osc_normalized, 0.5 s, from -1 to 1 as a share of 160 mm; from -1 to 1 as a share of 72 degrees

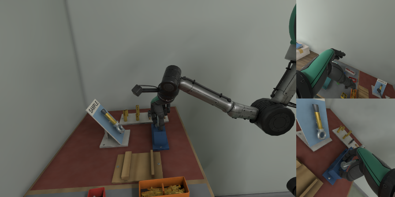R 470 -358 81, 0 -1 -100, 19 -98 1, 36, tips 15 21 124, 24 73 125, 6 73 125, -10 40 65, -22 39 58. L 393 118 569, 49 -63 -60, -82 -56 -8, 96, tips 15 12 123, 21 -106 124, 4 -106 125, -13 -107 122, -28 -104 102. Base. Camera 532 255 398, -4 -94 -33, -100 7 -7

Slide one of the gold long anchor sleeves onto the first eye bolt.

[0.000, -0.006, 0.356, -0.002, -0.006, 0.000, 0.43, -0.001, 0.045, -0.003, 0.000, -0.035, 0.000, 0.000, -0.023, -0.003, 0.000, 0.000, -0.003, 0.002, -0.001, 0.002, 0.000, 0.000, 0.000, 0.000, 0.000, 0.000, -1.00, 0.000, 0.000, 0.000, 0.000, 0.000, 0.000, 0.000, 0.000, 0.000, 0.000, 0.000, 0.000, 0.000, 0.000, 0.000, 0.000, 0.000, 0.000]
